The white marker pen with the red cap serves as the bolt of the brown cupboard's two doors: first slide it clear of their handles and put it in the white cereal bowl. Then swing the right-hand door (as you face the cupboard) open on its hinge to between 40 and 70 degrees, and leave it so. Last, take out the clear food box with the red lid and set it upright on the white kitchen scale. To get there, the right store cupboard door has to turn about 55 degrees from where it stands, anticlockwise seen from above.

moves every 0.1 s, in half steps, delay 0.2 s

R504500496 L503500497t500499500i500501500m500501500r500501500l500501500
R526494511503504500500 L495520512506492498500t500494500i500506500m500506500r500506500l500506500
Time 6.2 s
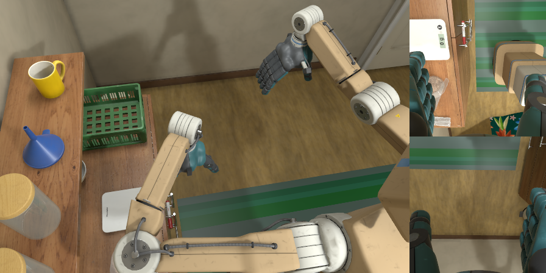C558 R590720456501600500402501481156t500404681i543593684m514593684r486593684l457593684e635676391 L495737363500600501598499519156t500597680i543407683m514407683r486407683l457407683e475682283

R562482536504512502500 L481550536514480495500t500488500i500512500m500512500r500512500l500512500
R586476549504516502500 L477572552519472494500t500488500i500512500m500512500r500512500l500512500
R593472551506518500500 L481580557522472491500t500490500i500511500m500511500r500511500l500511500
R594472545506518500500 L488584556525474489500t500490499i500511500m500511500r500511500l500511500
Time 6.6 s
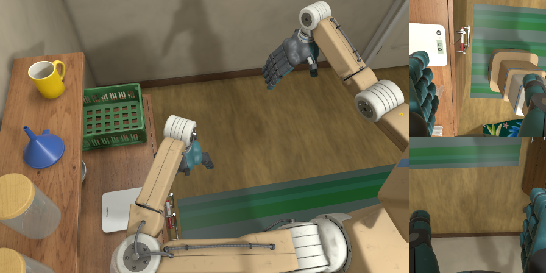C558 R601717464500600502401501489156t500404681i543593684m514593684r486593684l457593684e641674394 L492746370503600509595494531144t500587681i543417684m514417684r486417684l457417684e476693284

R592470541506516500500 L494584553525474489500t500490500i500511500m500511500r500511500l500511500
R595472538506516500500 L498584552526474487500t500490500i500511500m500511500r500511500l500511500
R597472537506516500500 L503582551526476487500t500490500i500511500m500511500r500511500l500511500
R572480524506512500500 L506580549526476487500t500490500i500511500m500511500r500511500l500511500
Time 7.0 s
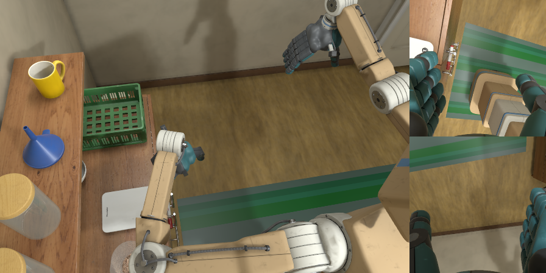C558 R621710474500600506400500502156t500404681i543593684m514593684r486593684l457593684e652671399 L490765383510596527586478547120t500576681i543430684m514430684r486430684l457430684e481712283

R534492508503506500500 L509580546528476486500t500490500i500511500m500511500r500511500l500511500
R507502496 L510578542529476488500t500490500i500511500m500511500r500511500l500511500
L512572540529478488500t500490500i500511500m500511500r500511500l500511500
L513566536529478488500t500490500i500512500m500512500r500512500l500512500
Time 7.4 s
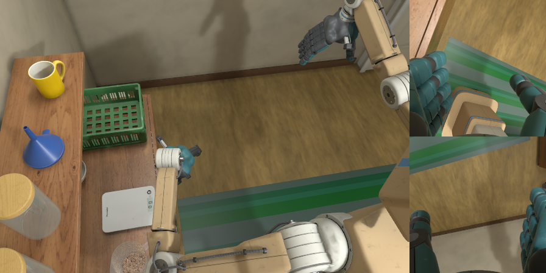C558 R630707478500600508400499508156t500404681i543593684m514593684r486593684l457593684e657670400 L491782394513587547573460555097t500566681i543443684m514443684r486443684l457443684e490728280

L516562534528476489500t500490500i500512500m500512500r500512500l500512500
L515558529528474489500t500490500i500505500m500505500r500505500l500505500
L515552526529476490500t500489500i500505500m500505500r500505500l500505500
L514548522529476490500t500489500
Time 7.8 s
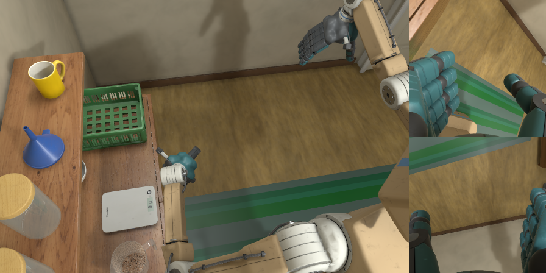C558 R630707478500600508400500507156t500404681i543593684m514593684r486593684l457593684e657670400 L494796402512575565559442556074t500556681i543456684m514456684r486456684l457456684e502742277

L514544519527474492500t500498499i500503499m500503499r500503499l500503499
L512540513527474492500t500492498i500505499m500505499r500505499l500505499
L512534511527474492500t500496500i500501500m500501500r500501500l500501500
L511528506526474493500t500494499i500502500m500502500r500502500l500502500
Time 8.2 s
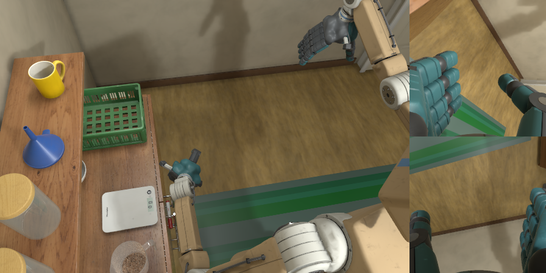C558 R630707478500600508400500507156t500404681i543593684m514593684r486593684l457593684e657670400 L497806407503559581544427552063t500548680i543460683m514460683r486460683l457460683e515752275

L510526502526472493500t500498500i500498500m500498500r500498500l500498500
L507522499526472496500
L506518495526472496500
L505516490524470494500
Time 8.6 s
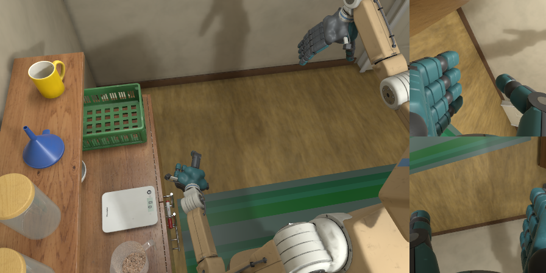C558 R630707478500600508400500507156t500404681i543593684m514593684r486593684l457593684e657670400 L498811408489543590531416544059t500544680i543459683m514459683r486459683l457459683e529759273

L502514487523470496500
L501510486523470496500
L500510479523470496500
L499510474520470496500
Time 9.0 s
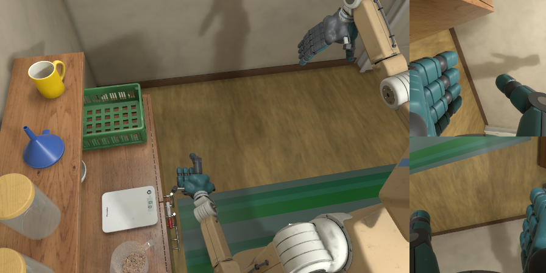C558 R630707478500600508400500507156t500404681i543593684m514593684r486593684l457593684e657670400 L499813406470527592519408534060t500544680i543459683m514459683r486459683l457459683e541763273

L497508473520468496500
L498506470519468497500
L498502467519468497500
L498502464519466497500
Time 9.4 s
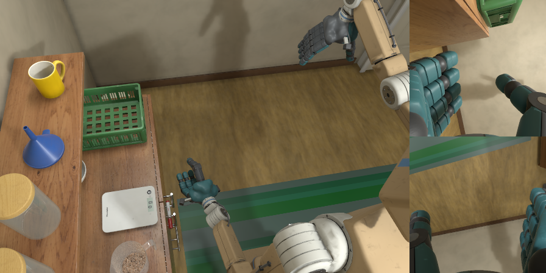C558 R630707478500600508400500507156t500404681i543593684m514593684r486593684l457593684e657670400 L498814400451515586510403522060t500544680i543459683m514459683r486459683l457459683e551765274

L497502463519466497500
L497502460519466497500
L497502457517466498500
L497502457516466497500
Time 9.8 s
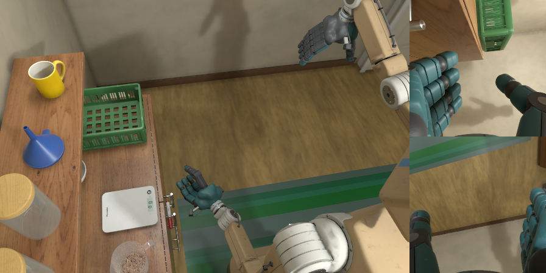C558 R630707478500600508400500507156t500404681i543593684m514593684r486593684l457593684e657670400 L497814392431505572503401510060t500544680i543459683m514459683r486459683l457459683e560766277

L497500457516466497500
L498500456516466497500
L500502455516466497500
L500502455514466495500
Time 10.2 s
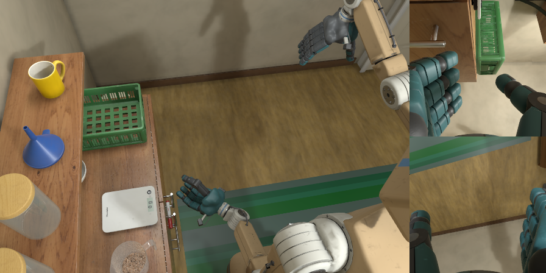C558 R630707478500600508400500507156t500404681i543593684m514593684r486593684l457593684e657670400 L496814382415500553500400499060t500544680i543459683m514459683r486459683l457459683e566766281

L500504455514464495500
L500502457513464497500
L501502459513464497500
L500502460514464495500
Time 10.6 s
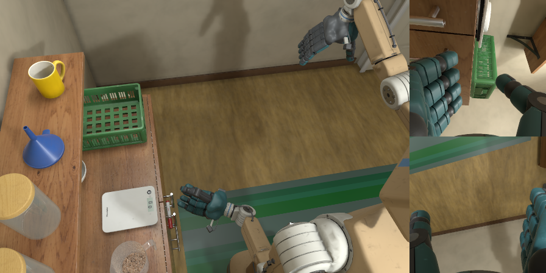C558 R630707478500600508400500507156t500404681i543593684m514593684r486593684l457593684e657670400 L496814371404498530499401488060t500544680i543459683m514459683r486459683l457459683e569766287

L498502464514466495500
L498500470514466495500
L496500474514464495500
L493498480517464495500
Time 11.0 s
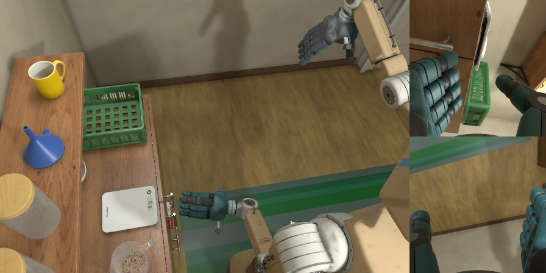C558 R630707478500600508400500507156t500404681i543593684m514593684r486593684l457593684e657670400 L496814363400499504500402478060t500544680i543459683m514459683r486459683l457459683e569766294

L488496487517466495500
L491494492512476495500
L496496498506488498500
L499500499
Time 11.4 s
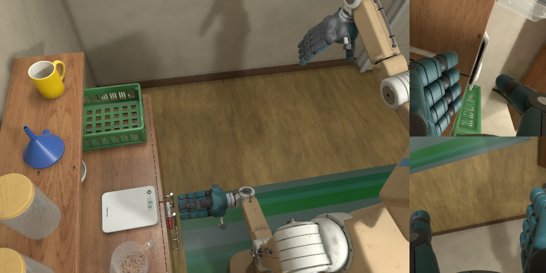C558 R630707478500600508400500507156t500404681i543593684m514593684r486593684l457593684e657670400 L494814359402503481503405468060t500544680i543459683m514459683r486459683l457459683e566765304

hold
hold
hold
R502500493
R503502492
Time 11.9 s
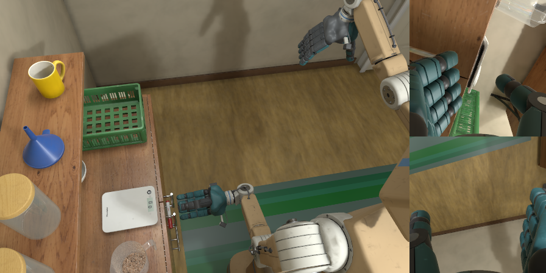C558 R630707478500600508400500507156t500404681i543593684m514593684r486593684l457593684e657670400 L494814359402503479504406467060t500544680i543459683m514459683r486459683l457459683e565765305

R503502492
hold
hold
hold
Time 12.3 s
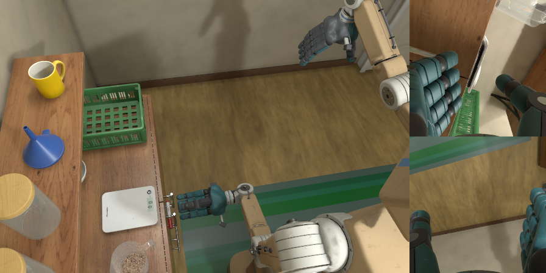C558 R630707478500600508400500508156t500404681i543593684m514593684r486593684l457593684e657672400 L494814359402503480504406467060t500544680i543459683m514459683r486459683l457459683e565765305

R502502496
R502508496e497498500 L501508499e498506504
R502518496e497508500 L501518499e498516504
R502528496e497518500 L499526499e499526501
R502534496e497528500 L499532499e499534501
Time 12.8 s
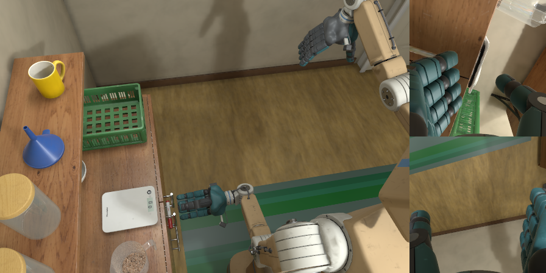C558 R630709477500600508400500507156t500404681i543593684m514593684r486593684l457593684e657674400 L494816359402503480504406467060t500544680i543459683m514459683r486459683l457459683e565766305

R502540496e499536501 L500540497e500538503
R503548495e499544501 L501548499e497540508
R503554495e499548501 L501552499e497540511
R502552496e499544501 L501550499e497540508
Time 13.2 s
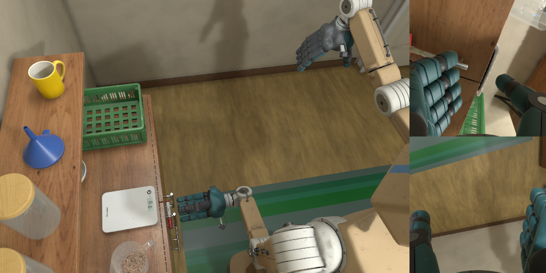C558 R630718477500600508400500507156t500404681i543593684m514593684r486593684l457593684e658683400 L494824359402503480504406467060t500544680i543459683m514459683r486459683l457459683e565775306

R502544496500500500500e499538501 L500544497e500540503
R502538496e499534501 L500540497e500540500
R502540496e499536501 L500542497e499540501
R502540496e499536501 L501540499e500540500
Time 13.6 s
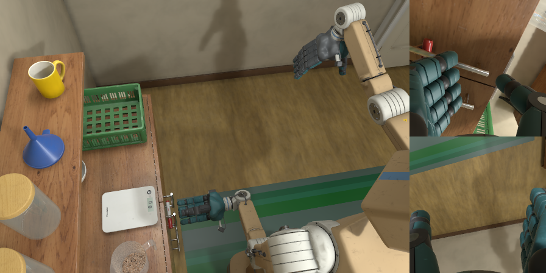C558 R630729477501600508400500508156t500404681i543593684m514593684r486593684l457593684e658694401 L494834359402503480504406467060t500544680i543459683m514459683r486459683l457459683e565784306

R502542496e500538503 L500540500e500540503
R502542496e498538504 L501540499e500542500
R503542497e498540504 L501542499e500542500
R502540496e498538504 L501542499e500544500
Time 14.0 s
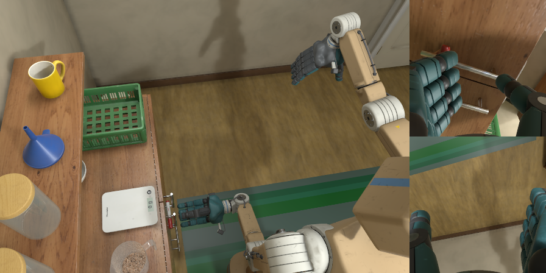C558 R630738477501600508400500508156t500404681i543593684m514593684r486593684l457593684e658705402 L494843359402503480504406467060t500544680i543459683m514459683r486459683l457459683e565793306

R500546497e498540504 L501542499e500542500
R501552499499500499500e497542503 L501544499e500540503
R501554499e497540503 L500542497e499540501
R501550499497500500500e498538504 L499538499e500540500
